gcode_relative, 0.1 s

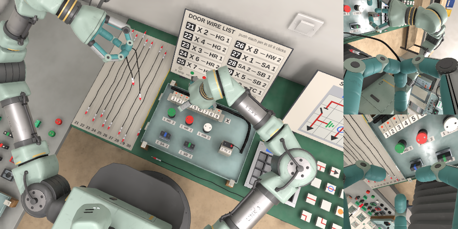R 500 -30 271, 0 28 -96, -86 -49 -14, 44, tips 0 -30 132, 26 15 132, -26 15 133. L 464 149 544, 1 -82 -57, 58 -46 67, 0, tips 0 6 133, 6 -4 134, -7 -4 134. Base. Camera 191 -98 1196, 24 11 -96, 41 -91 0

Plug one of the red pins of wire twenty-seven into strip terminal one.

T1 G91 G1 X-1.9 Y18.3 Z14.1 A3.1 B0.3 C0.0 S44.2
T2 G91 G1 X-1.3 Y-2.5 Z3.7 A-0.2 B-0.1 C0.0 S0.0
